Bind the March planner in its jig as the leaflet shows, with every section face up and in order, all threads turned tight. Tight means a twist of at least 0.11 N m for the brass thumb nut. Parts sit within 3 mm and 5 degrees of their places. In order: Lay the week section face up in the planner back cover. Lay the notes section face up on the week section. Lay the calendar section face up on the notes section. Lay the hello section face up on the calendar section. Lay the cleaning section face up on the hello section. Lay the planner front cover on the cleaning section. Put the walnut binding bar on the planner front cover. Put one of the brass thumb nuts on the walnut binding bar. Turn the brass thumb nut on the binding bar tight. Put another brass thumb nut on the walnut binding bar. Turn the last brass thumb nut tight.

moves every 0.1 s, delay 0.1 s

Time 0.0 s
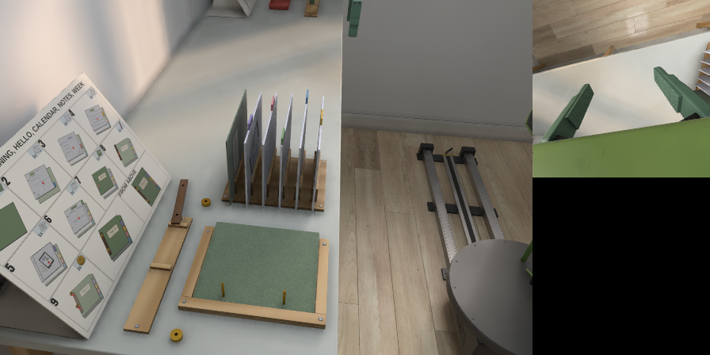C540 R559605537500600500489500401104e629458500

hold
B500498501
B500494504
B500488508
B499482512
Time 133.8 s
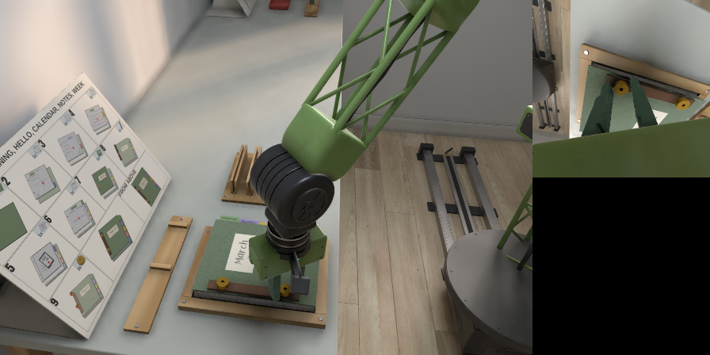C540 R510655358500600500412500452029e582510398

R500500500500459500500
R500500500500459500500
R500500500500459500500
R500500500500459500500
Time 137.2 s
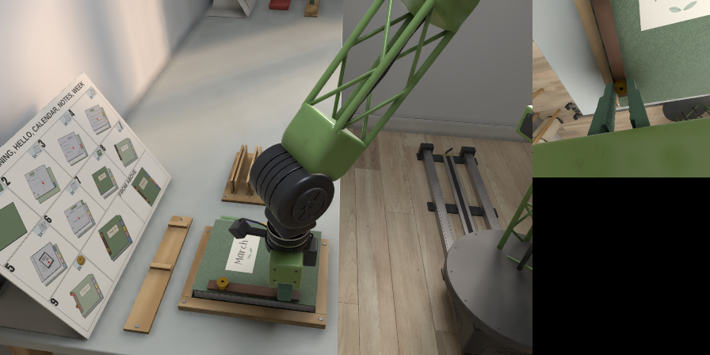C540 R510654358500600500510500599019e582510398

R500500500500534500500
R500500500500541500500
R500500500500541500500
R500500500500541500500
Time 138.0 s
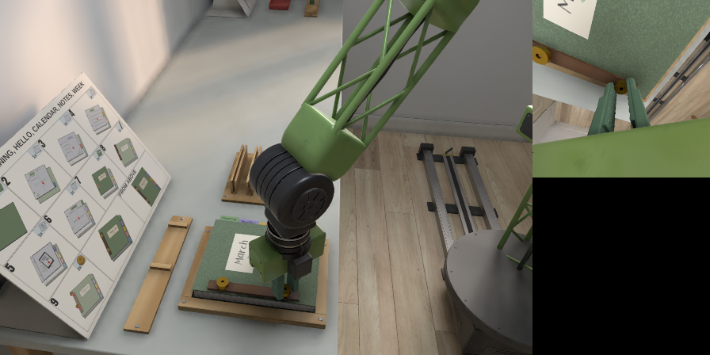C540 R510654358500600500589500545019e582510398

R500500500500541500500
R500500500500541500500
R500500500500541500500
R500500500500541500500
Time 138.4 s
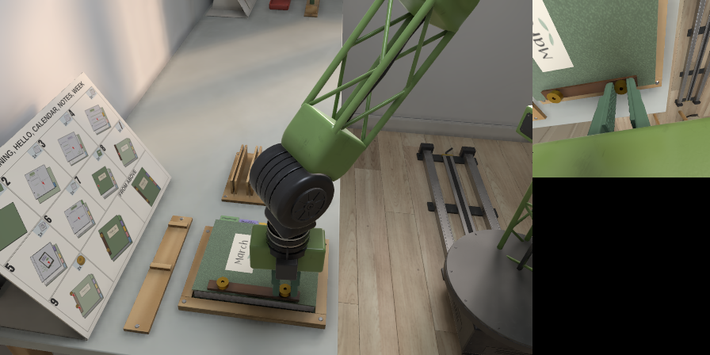C540 R510654358500600500598500478019e582510398

R500500500500541500500
R500500500500542500500
R500500500500542500500
R500500500500541500500
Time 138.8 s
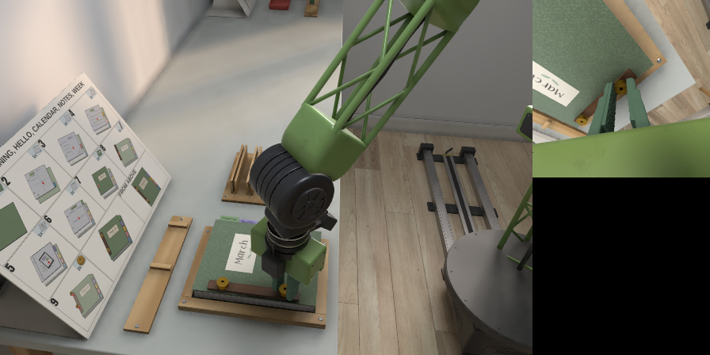C540 R510654358500600500573500431019e582510398

R500500500500541500500
R500500500500541500500
R500500500500541500500
R500500500500541500500
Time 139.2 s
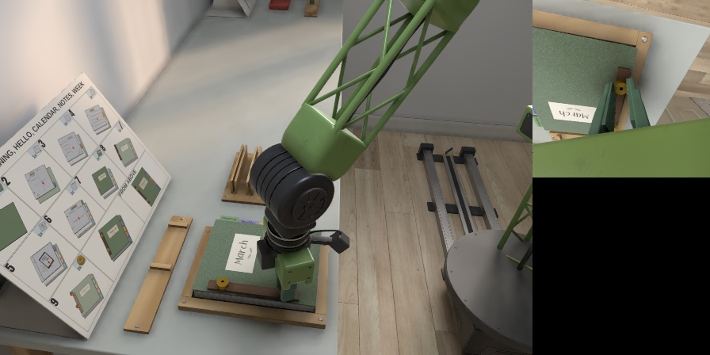C540 R510654358500600500520500402019e582510398

R500500500500541500500
R500500500500541500500
R500500500500541500500
R500500500500541500500
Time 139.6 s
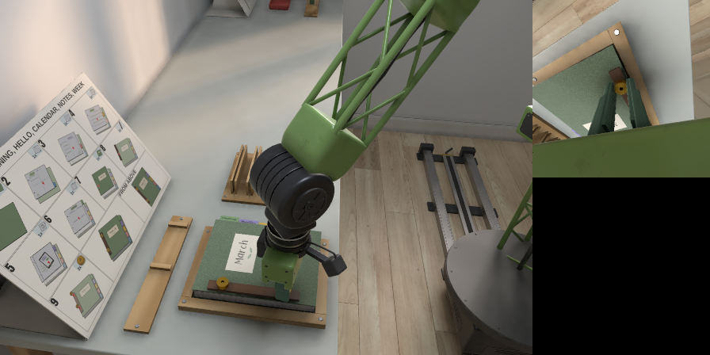C540 R510654358500600500461500408019e582510398

R500500500500541500500
R500500500500541500500
R500500500500541500500
R500500500500541500500
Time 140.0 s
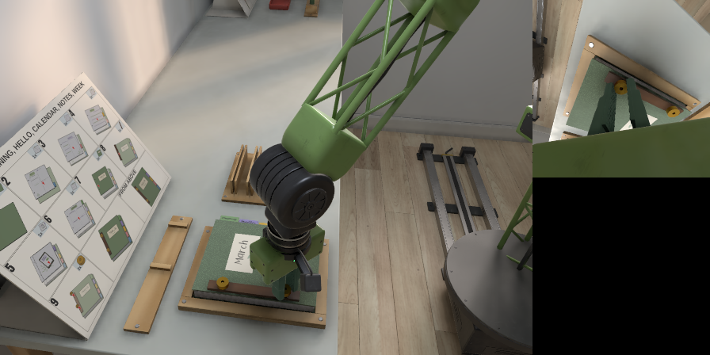C540 R510654358500600500411500454019e582510398

R500500500500541500500
R500500500500542500500
R500500500500542500500
R500500500500541500500
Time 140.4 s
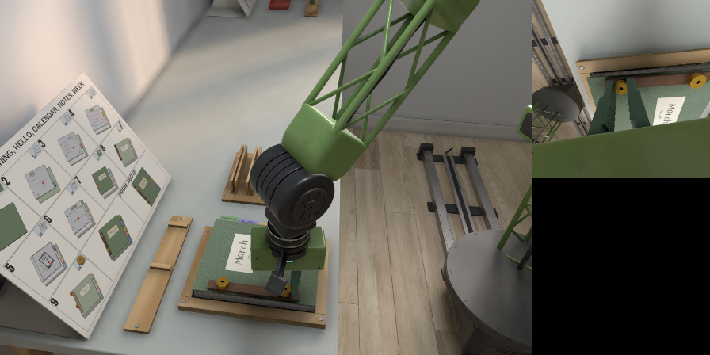C540 R510654358500600500400500506019e582510398

R500500500500541500500
R500500500500541500500
R500500500500538500510
R500500500500524500500
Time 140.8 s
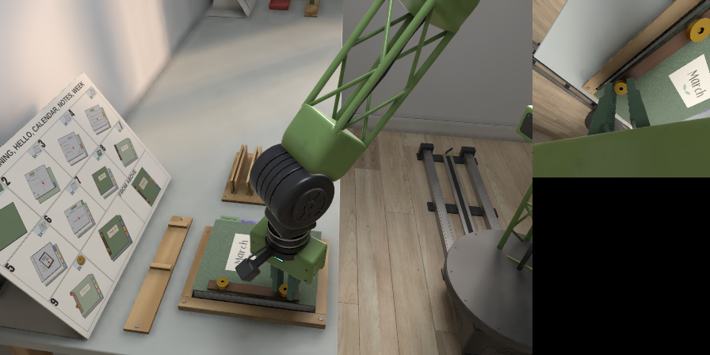C540 R510655358500600500422500562019e582510398

R500500500500509500500
hold
hold
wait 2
R500500500500483500500
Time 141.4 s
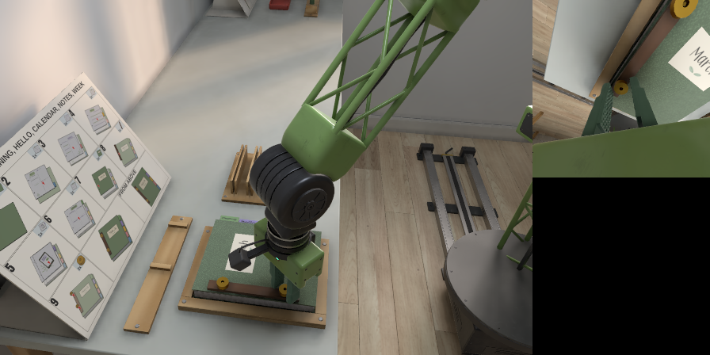C540 R510655358500600500437500577029e582510398

R500500500500466500500
R500500500500459500500
R500500500500459500500
R500500500500459500500
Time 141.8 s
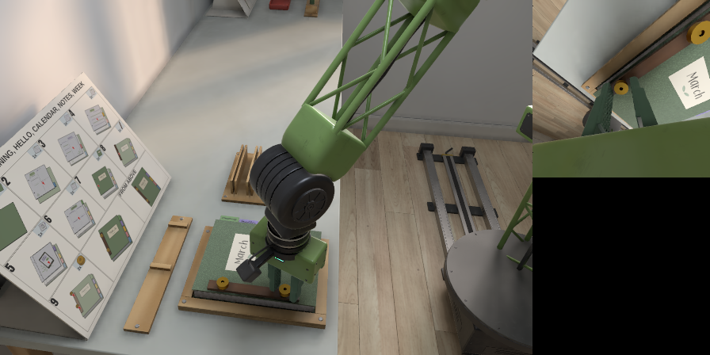C540 R510655358500600500412500547029e582510398

R500500500500459500500
R500500500500459500500
R500500500500459500500
R500500500500459500500
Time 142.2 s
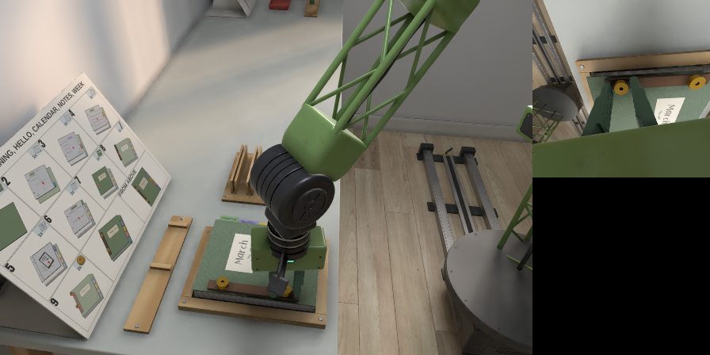C540 R510655358500600500401500488029e582510398

R500500500500459500500
R500500500500459500500
R500500500500459499500
R500500500500459499500
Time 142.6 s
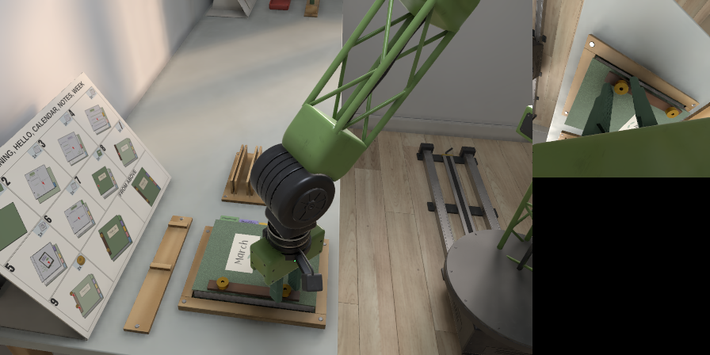C540 R510655358500600500425500433029e582510398

R500501500500459500500
R500500500500459500500
R500500500500459500500
R500500500500459500500
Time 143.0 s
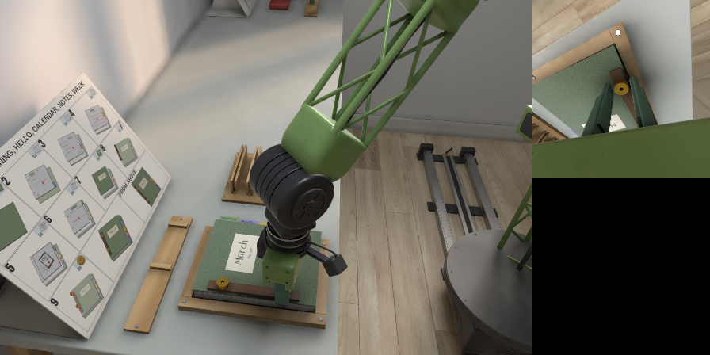C540 R510655358500600500477500403029e581510398

R500500500500459500500
R500500500500459500500
R500500500500459500500
R500500500500459500500
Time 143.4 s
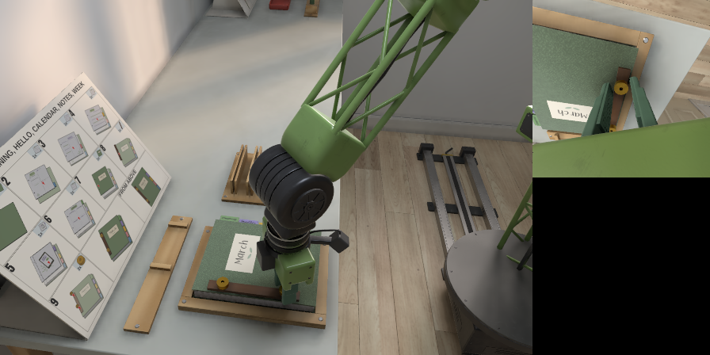C540 R510655358500600500537500407029e582510398

R500500500500459500500
R500500500500458500500
R500500500500458500500
R500500500500459500500
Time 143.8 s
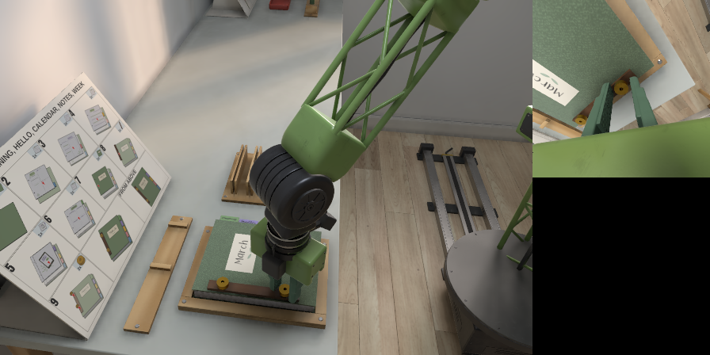C540 R510655358500600500584500445029e582510397

R500500500500459500500
R500500500500459500500
R500500500500459500500
R500500500500459500500
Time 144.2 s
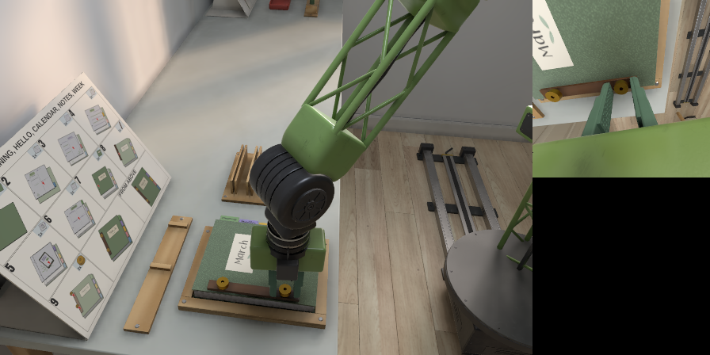C540 R510655358500600500600500504029e582510398

R500500500500459500500
R500500500500459500500
R500500500500459500500
R500500500500459500500
